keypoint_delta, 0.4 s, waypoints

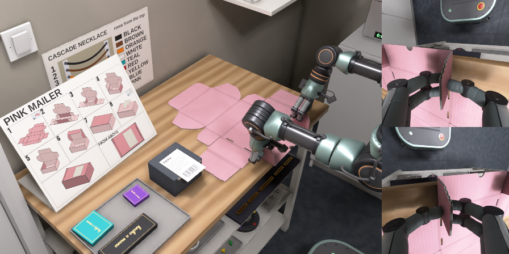R 353 892 1069, -34 91 -24, -57 -40 -72, 1, tips 0 -11 129, 12 7 130, -12 7 130. L 216 892 910, 19 91 37, -63 40 -66, 0, tips 0 11 129, 12 -7 130, -12 -7 130. Base. Camera 927, -1 65 76, 100 1 0

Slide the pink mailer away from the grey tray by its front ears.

R499501500497497497502501503t500506497i500496498m500497498 L499500501503498504498502498t500494496i500505497m500504498 B501499500
